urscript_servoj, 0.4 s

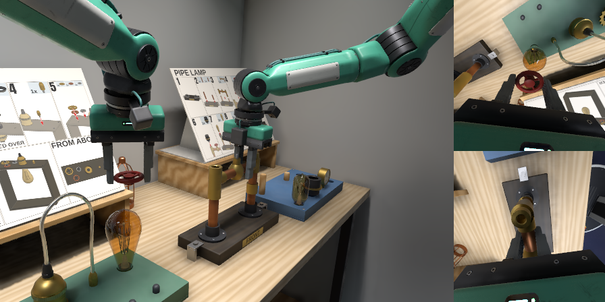R joints 43 14 -86 83 45 -76 -40, 473 12 152, 2 1 -100, -93 -37 -2, 21. L joints 26 65 -72 119 37 -60 47, 391 314 216, 20 -5 -98, 27 96 0, 50. Torso joints 939. Base. Camera -176 481 427, 81 -52 -27, -53 -85 5
servoj([0.7585, 0.2481, -1.4988, 1.4469, 0.7785, -1.3352, -0.6901]) # right
rq_move(206) # right
servoj([0.4586, 1.1318, -1.2617, 2.0730, 0.6383, -1.0416, 0.8209]) # left
rq_move(139) # left
set_torso([0.939])
set_base([0.000, 0.000, 0.0000])

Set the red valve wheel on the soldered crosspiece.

servoj([0.7503, 0.2442, -1.5002, 1.4270, 0.7753, -1.3170, -0.6996]) # right
rq_move(255) # right
rq_move(161) # left
set_base([0.000, 0.000, -0.0001])
